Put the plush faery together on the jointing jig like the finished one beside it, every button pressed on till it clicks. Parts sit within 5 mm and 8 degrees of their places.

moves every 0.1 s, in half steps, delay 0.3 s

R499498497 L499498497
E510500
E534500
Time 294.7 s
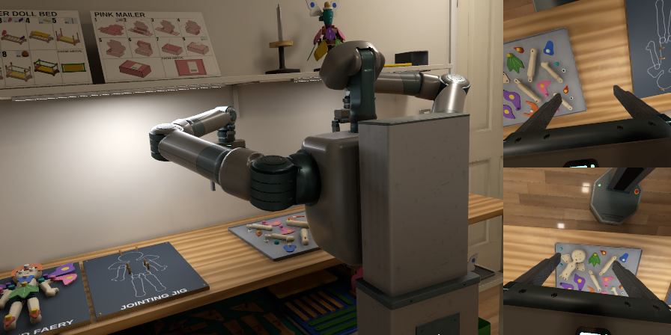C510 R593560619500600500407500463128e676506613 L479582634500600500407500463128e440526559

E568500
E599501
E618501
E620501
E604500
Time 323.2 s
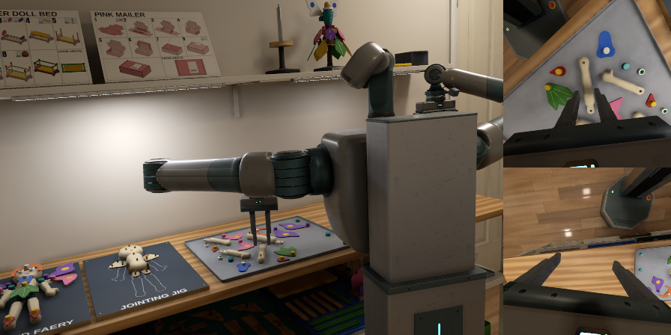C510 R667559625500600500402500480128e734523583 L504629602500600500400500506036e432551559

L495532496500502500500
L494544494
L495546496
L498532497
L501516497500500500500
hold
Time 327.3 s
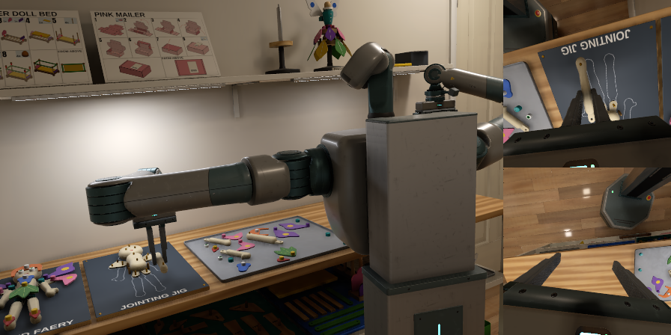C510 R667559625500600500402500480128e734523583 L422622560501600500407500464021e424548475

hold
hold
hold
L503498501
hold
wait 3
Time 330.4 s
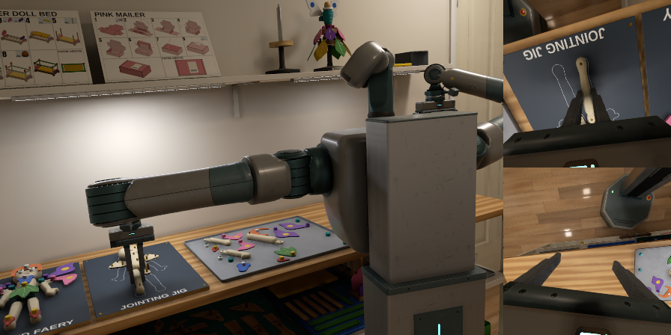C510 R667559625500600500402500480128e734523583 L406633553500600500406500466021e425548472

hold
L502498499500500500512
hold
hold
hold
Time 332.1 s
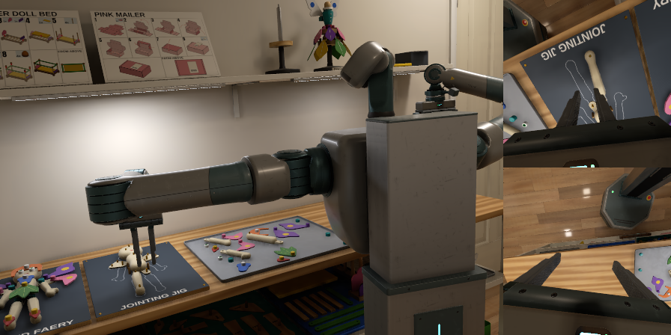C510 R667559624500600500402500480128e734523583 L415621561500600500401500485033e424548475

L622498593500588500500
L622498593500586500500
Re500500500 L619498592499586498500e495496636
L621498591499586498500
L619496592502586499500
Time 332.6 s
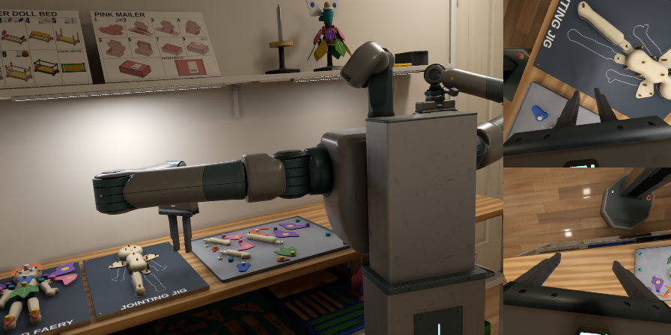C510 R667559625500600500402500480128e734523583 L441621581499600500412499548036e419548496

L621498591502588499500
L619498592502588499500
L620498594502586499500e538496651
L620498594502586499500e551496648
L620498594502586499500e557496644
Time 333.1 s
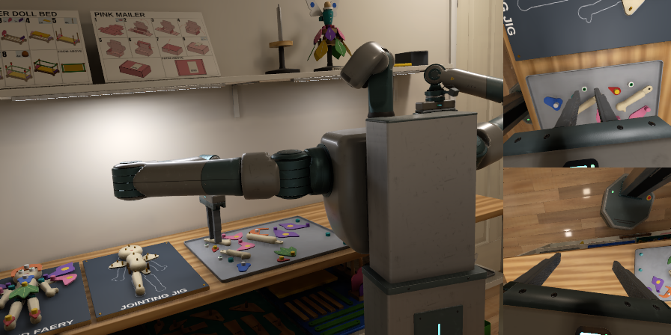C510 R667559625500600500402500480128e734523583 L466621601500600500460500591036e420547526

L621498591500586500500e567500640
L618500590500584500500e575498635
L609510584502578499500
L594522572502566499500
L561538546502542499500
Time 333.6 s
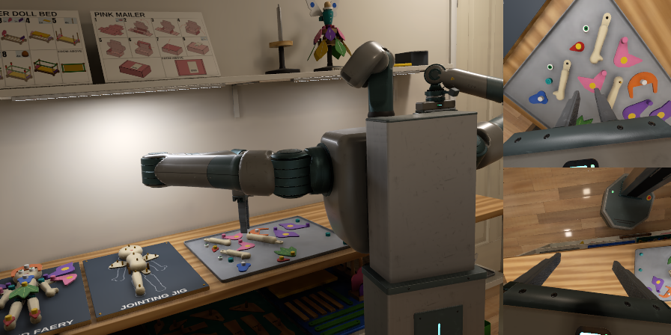C510 R667559625500600500402500480128e734523583 L492621621500600499523501597036e431547558

L531544523
L509536506502506499500
hold
hold
hold
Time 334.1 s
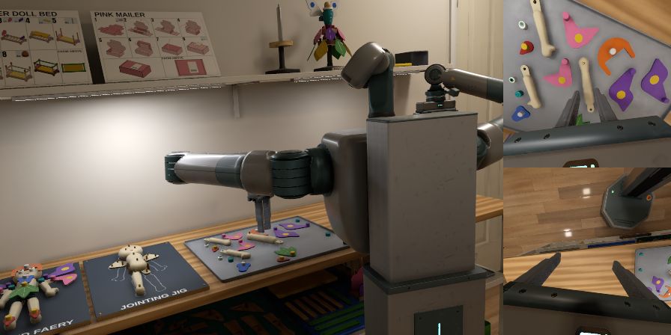C510 R667559625500600500402500480128e734523583 L508627633500600499556501583036e444550577

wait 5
L498498497
L497498495
hold
hold
hold
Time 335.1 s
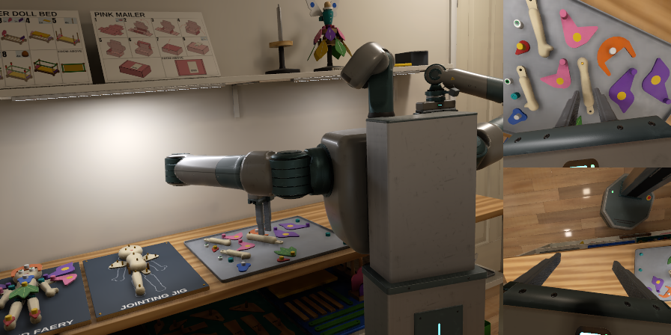C510 R667559625500600500402500480128e734523583 L508629633500600500556500583036e444551577

L499516498
L500532500
L499546498
L498544501
L499532498
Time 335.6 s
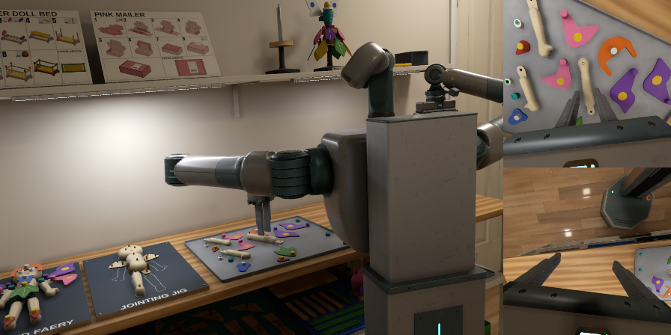C510 R667559625500600500402500480128e734523583 L507630633500600500556500583036e444551577

hold
hold
L499500498500500500484
hold
L499498498
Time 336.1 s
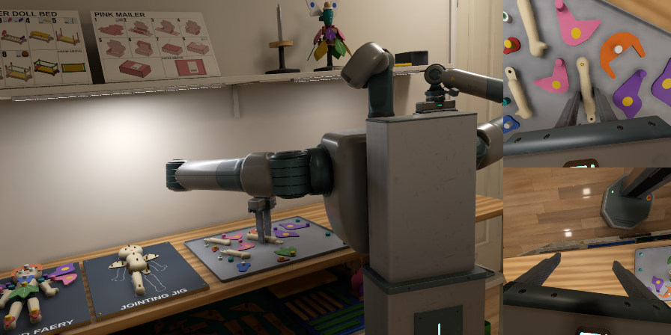C510 R667559625500600500402500480128e734523583 L507637633500600500556500583036e445556577

hold
hold
hold
hold
hold
hold
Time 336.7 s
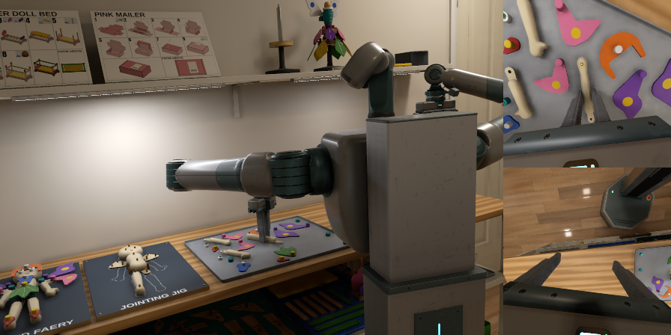C510 R667559625500600500402500480128e734523583 L507637633500600500556500583021e445556577

hold
L499480498e502486503
L498456497e497472499
L496422493e491454494
L485402484500494500500
L458414461500462500500
L427444435500428500500
L405474416500402500500
L395490408500392500500
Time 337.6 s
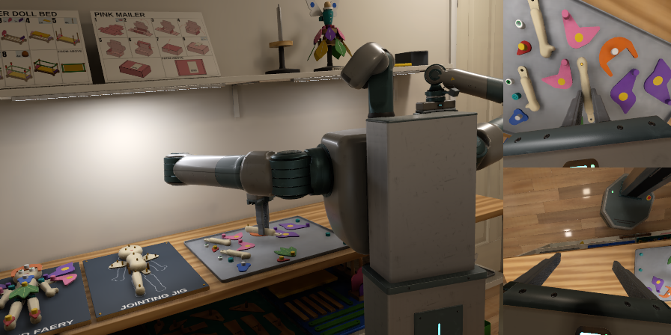C510 R667559625500600500402500480128e734523583 L506627632500600500555500583021e443549576

L394496406500388500500e435500378
Re498492501 L396498405499388498500e444498372
L396498405499388498500e451500369
L396500405497388499500e459500367
L394498406498388501500
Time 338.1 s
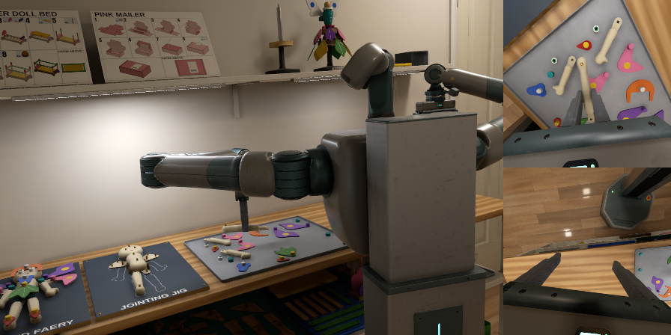C510 R667559625500600500402500480128e734523583 L488620616500600501493499600021e429547554

L396500405498388501500
L396500405498388501500
L396500405500388500500
L396498405500388500500
L397498407500390500500
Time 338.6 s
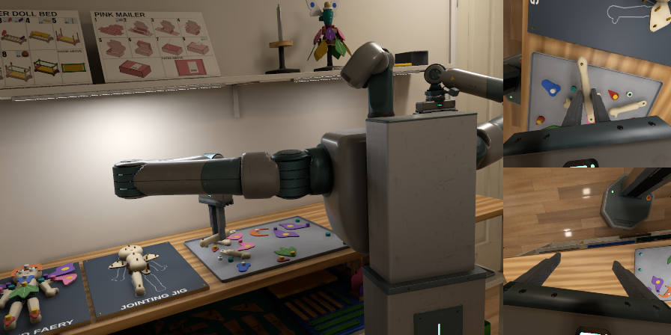C510 R667559625500600500402500480128e734523583 L465620597500600500421500562021e420547524

L399498410498392501500
L405500416498400501500
L426510433498424501500
L450518452500450500500
L474518474
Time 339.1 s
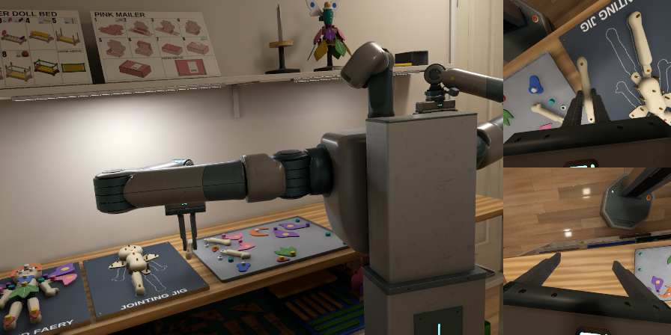C510 R667559624500600500402500480128e734523583 L442620577500600501401500484021e419548495

hold
hold
hold
hold
hold
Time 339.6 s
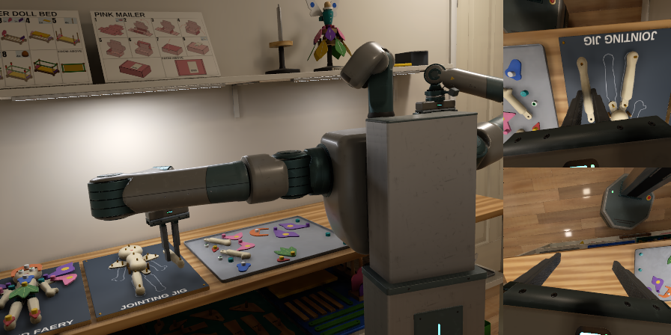C510 R667559625500600500402500480128e734523583 L432623568501600500414501449021e421548483

hold
L504498500
hold
hold
hold
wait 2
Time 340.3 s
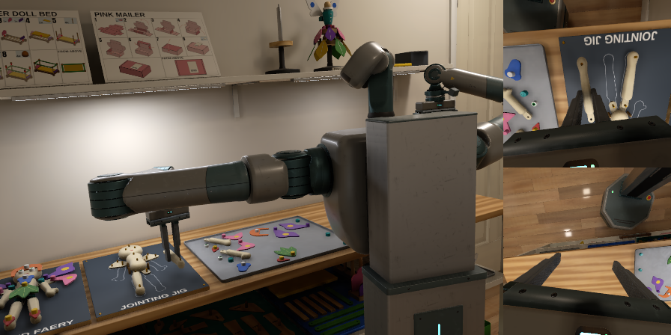C510 R667559625500600500402500480128e734523583 L432623568500600500414500449021e421548484

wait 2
L482498488500498500500
L466498477
L453498468e508506468
Re498504504 L449498466e508508468
L447500465
L449500466
L460506471
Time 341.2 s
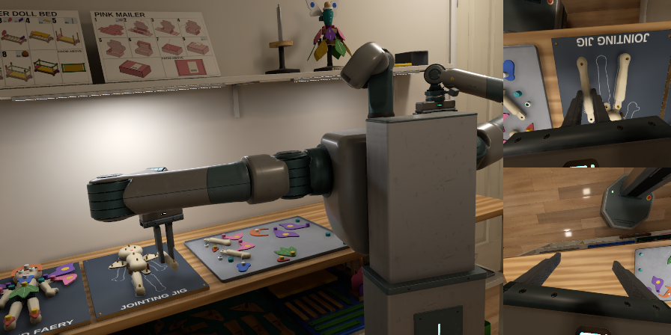C510 R667559625500600500402500480128e734523583 L426623564500600500414500448021e422548480

L473510480
L486520490499500503500
L495528496
L499534498
L501532497
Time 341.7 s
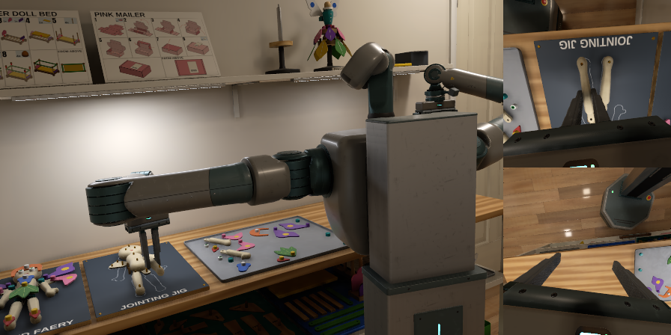C510 R667559624500600500402500480128e734523583 L417624559501600500414501448021e424548474

L501524497
L502518499
L502514499
L502514499
L502514499
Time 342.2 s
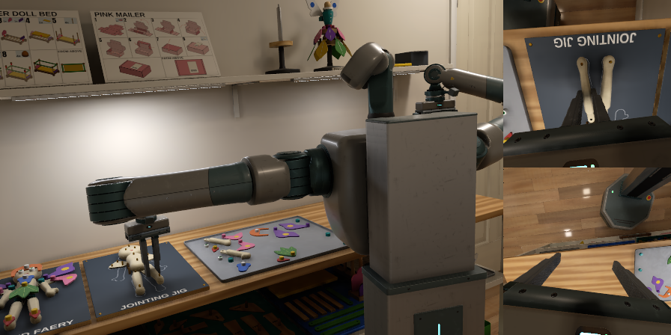C510 R667559625500600500402500480128e734523583 L417631559500600500414500448021e424548475

L501512497
L501508497
hold
hold
hold
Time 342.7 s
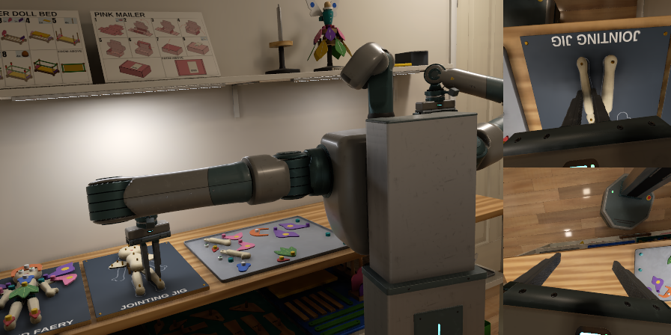C510 R667559625500600500402500480128e734523583 L417634559500600500414500448021e423548476

L502498499500500500512
hold
hold
hold
hold
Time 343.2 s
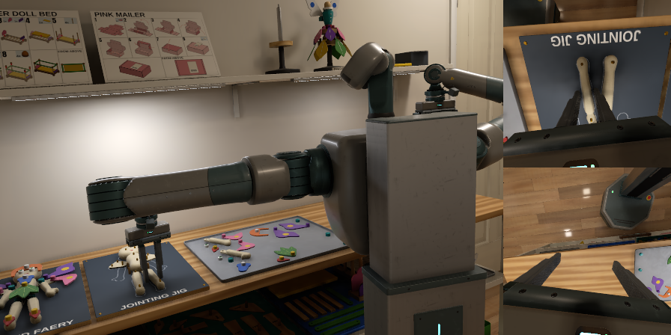C510 R667559625500600500402500480128e734523583 L417635559500600500414500448033e423548476

hold
L502484499
L503468501
L508440505
L522424512500498500500
L556430535500490500500
L590452558500482500500
L614476577500478500500
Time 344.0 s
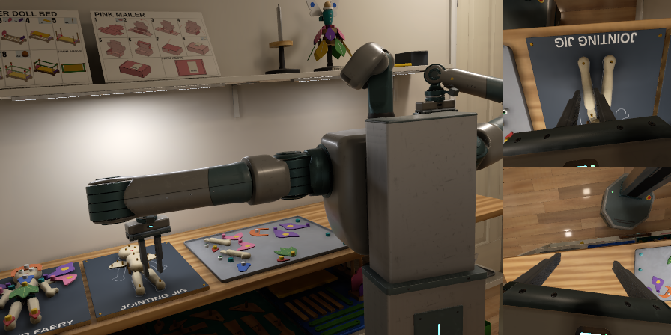C510 R667559625500600500402500480128e734523583 L418627560499600500415500448033e424548475

L624490582499476498500
L628496584501474497500
L630498583501474497500e484498627
L630498583502474499500e489496638
Re500498500 L631498585500474500500e499492646
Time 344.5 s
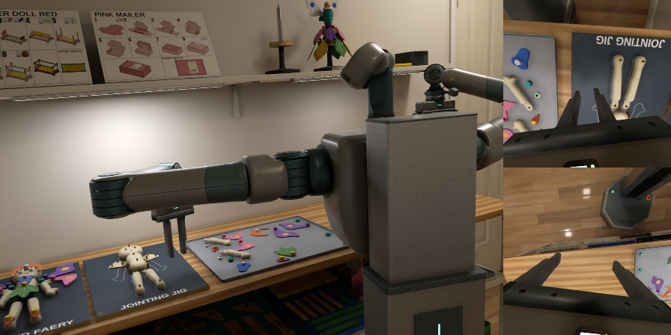C510 R667559625500600500402500480128e734523583 L440621575499600500424499436033e420548493

L630498583500474500500e508494652
L627500582502474499500
L615514575502476499500
L598530563502482499500
L564544540501488497500
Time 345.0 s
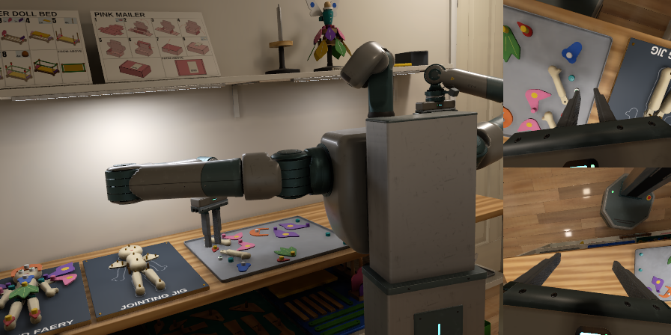C510 R667559625500600500402500480128e734523583 L468621593499600500437499422033e420547524

L532548517
L509536503
hold
hold
hold
